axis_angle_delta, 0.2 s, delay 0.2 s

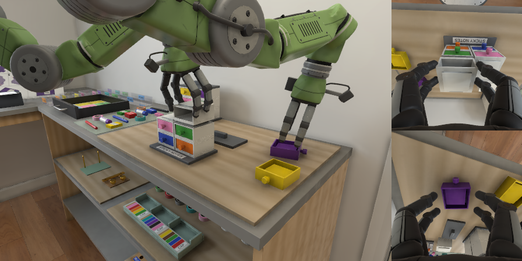R 589 -234 68, -6 20 -98, -95 -30 0, 72, tips 18 -44 147, 18 43 147, -18 43 147, -18 -43 147. L 402 -43 143, 20 0 -98, 0 100 0, 72, tips 18 44 147, 18 -44 147, -18 -44 147, -18 44 147. Base. Camera 9 -479 275, 66 69 -32, 72 -70 -2

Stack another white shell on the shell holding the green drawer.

right position: 0.0 0.0 0.0; gripper: 7.2; thumb: 0.0 0.0 0.0; index: 0.0 0.0 0.0; middle: 0.0 0.0 0.0; ring: 0.0 0.0 0.0
left position: 0.0 0.1 -0.9; gripper: 5.7; thumb: 0.0 -0.2 0.0; index: 0.0 0.3 0.0; middle: 0.0 0.3 0.0; ring: 0.0 -0.3 0.0
base: 0.0 0.0 0.0
